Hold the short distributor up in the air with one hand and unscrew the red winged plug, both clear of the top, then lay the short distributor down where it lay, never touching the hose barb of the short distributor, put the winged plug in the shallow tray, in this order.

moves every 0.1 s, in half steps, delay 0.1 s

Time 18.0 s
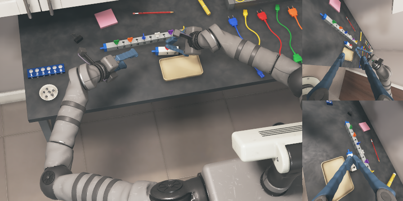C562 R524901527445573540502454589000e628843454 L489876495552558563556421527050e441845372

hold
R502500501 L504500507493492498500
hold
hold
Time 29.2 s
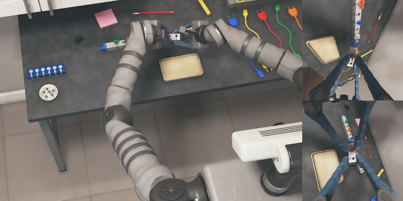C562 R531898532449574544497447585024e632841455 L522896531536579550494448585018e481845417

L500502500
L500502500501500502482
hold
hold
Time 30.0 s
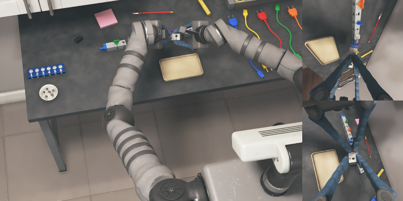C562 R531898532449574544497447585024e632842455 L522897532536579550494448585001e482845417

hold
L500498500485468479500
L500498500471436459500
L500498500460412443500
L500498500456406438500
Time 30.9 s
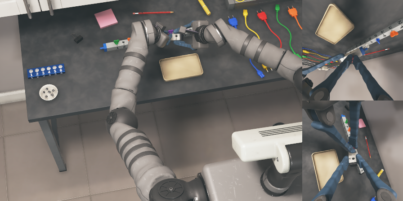C562 R531898532449574544496447585024e632841455 L522897532535579550419499558001e484848417

hold
hold
hold
L500498500499500498522
hold
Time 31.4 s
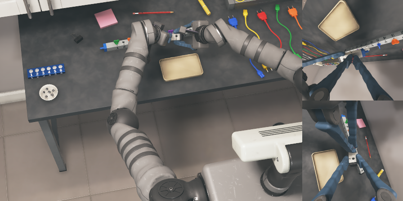C562 R531898532449574544496447585024e632841455 L522897532535579550414506551001e485849417

hold
hold
L499500498504506505500
L499498498517534522500
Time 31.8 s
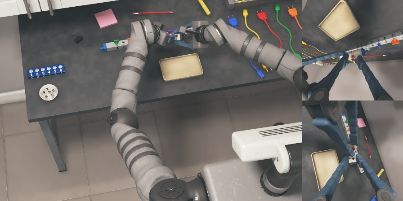C562 R531898532449574544497447585024e632841455 L522896532536579550414507551028e485849417

L497498497532566543500
L498496499543590558500
L498498499545600566500
L500498500547602565500
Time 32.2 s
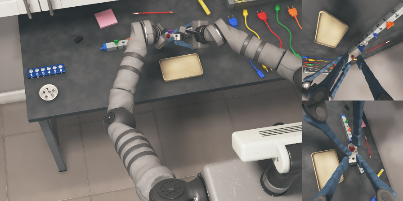C562 R531898532449574544497447585024e632841455 L521896531536578551442476578028e483848416

L500498500547602565500
L499500498547602565500
L500498500547602567500
L502500499547604567500
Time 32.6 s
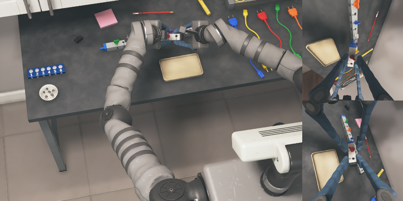C562 R531898532449574544497447585024e632841455 L521896531536578551510443581028e480844417

L500500500547604567500
L498500501547602567500
L500502500547602565500
L501502502547602565500
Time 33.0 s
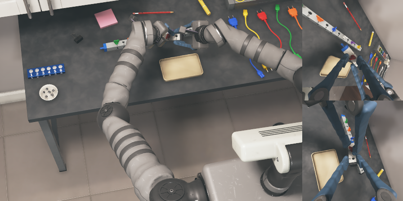C562 R531898532449574544497447585024e632841455 L521896531536579551567441544028e478841418

L502504501547602565488
L502504501547602567500
L501502504544598564472
L501502502530568545500
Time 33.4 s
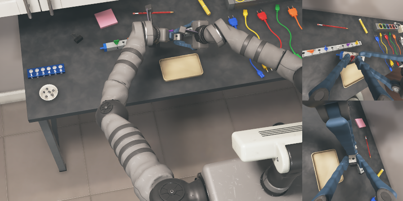C562 R531898532449574544497447585024e632841455 L522896532536578551593476471007e477838418

L502502501515536523500
hold
L500500500499498498500
L500500500485466477500
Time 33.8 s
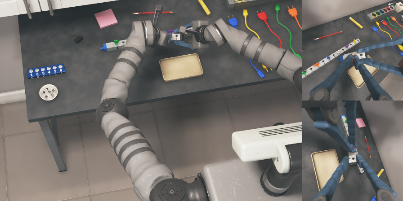C562 R531898532449574544497447585024e632841455 L522897532536579550586493449001e477837419

L500500500470434457500e508516498
R500500500 L500500500457410442500
L501500502454400437500
L500500500453398435500
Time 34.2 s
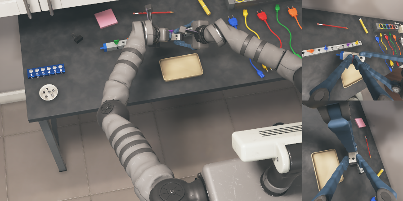C562 R531898532449574544497447585024e632841455 L522897532536579550593470480001e478838418

L500500500453396433500
L500500500453396433500
L500500500453398433500
L500498500453398435500
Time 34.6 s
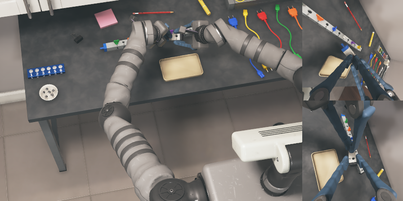C562 R531898532449574544497447585024e632841455 L522897532536579550560439553001e479841418

L500498500453398433500
L500500500453398433500
L500500500455398432500
L500498500455398434500
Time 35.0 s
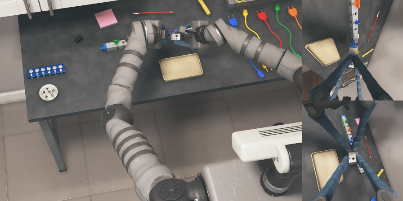C562 R531898532449574544497447585024e632841455 L522896532536579550501446584001e481844418

L499498498453398433500
L500498500453398433500
L500500500456402436500e518524497
L500500500470430455500
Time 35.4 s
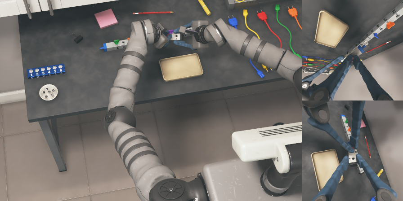C562 R531898532449574544497447585024e632841455 L522896532536579550429488569001e483847417

L499498498484464475500
hold
L500500500
hold
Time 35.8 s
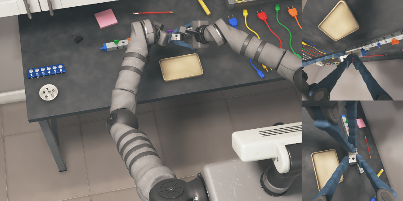C562 R531898532449574544496447585024e632841455 L522896532536579550414506551001e485849417

hold
hold
L499498498
L499496498
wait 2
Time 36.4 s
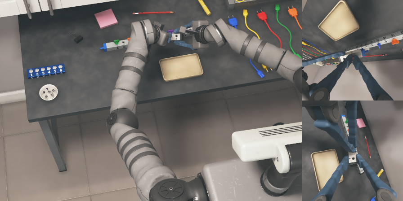C562 R531898532449574544496447585024e632841455 L522896532536579550414506551001e485849417

hold
L499498498500500500522
hold
hold
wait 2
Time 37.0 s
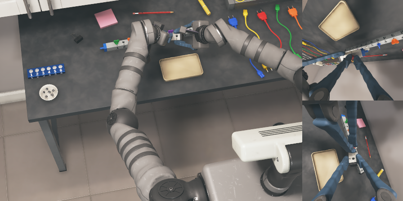C562 R531898532449574544496447585024e632841455 L522896531536579550414506551007e484849417

hold
L500500500510518512500
L498498501524550532500
L498498501536580552500
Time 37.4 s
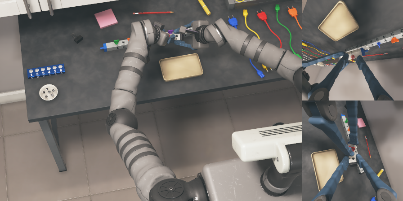C562 R531898532449574544497447585024e632841455 L522896531536579550417502556028e484849416

L498498499544596562500
L499500498547602565500
L500500500547604565500
L500500500547602567500
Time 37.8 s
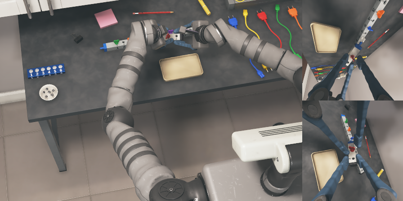C562 R531898532449574544497447585024e632841455 L521896531536578551466461585028e481846417

L500498500547602567500
L501500498547602567500
L500500500547602565500
L500500500545602566500
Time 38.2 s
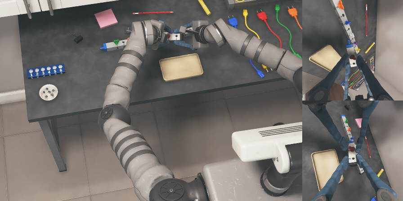C562 R531898532449574544497447585024e632841455 L522896531536578551537438569028e479843417

L498500501545602566500
L501502502547604567500
L501502502547604567500
L502504501547604567488
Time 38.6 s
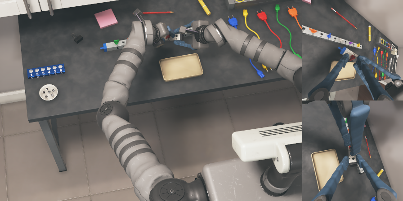C562 R531898532449574544497447585024e632841455 L521896531536579550587452513028e478839418

L503504503547602565500
L502504501539584553500
L501504502524552532500
hold
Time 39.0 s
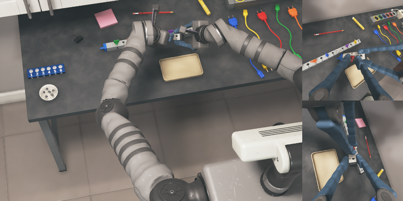C562 R531898532449574544497447585024e632841455 L522897532536578550588489454016e477837419

L500500500
L500500500500500500484
hold
L500500500
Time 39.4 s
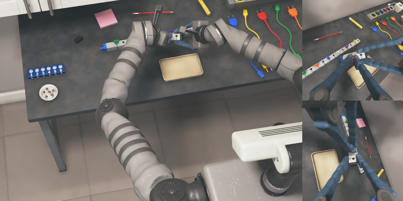C562 R531898532449574544497447585024e632841455 L522897532536578551586494449002e477837419

hold
L500500500490482488500
L500500500476450468500
L500500500464420448500
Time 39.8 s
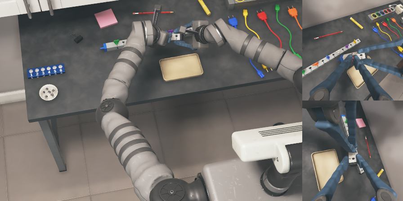C562 R531898532449574544497447585024e632841455 L522897532536579550588489454001e477837419

L500498500456404438500e505520494
L499498498453398435500
L499500498453398433500
L500498500453398433500
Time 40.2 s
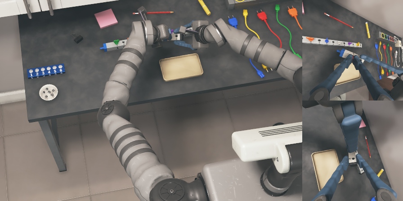C562 R531898532449574544497447585024e632841455 L522896532536579550587452514001e478839418

L500500500453398433500
L500498500453398433500
L499498498453398433500
L499498498453398433500
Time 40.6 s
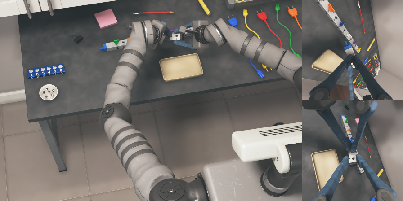C562 R531898532449574544497447585024e632841455 L522896532536578551536438570001e480842418

L499498498453398433500
L500498500453398433500
L500498500453398433500
L499498498453398433500
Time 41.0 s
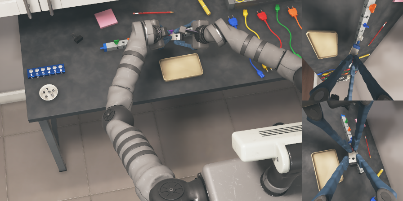C562 R531898532449574544497447585024e632841455 L522896532535579550465461585001e481845417

L499498498453398433500
L499498498462416444500
L500498500477448465500
hold
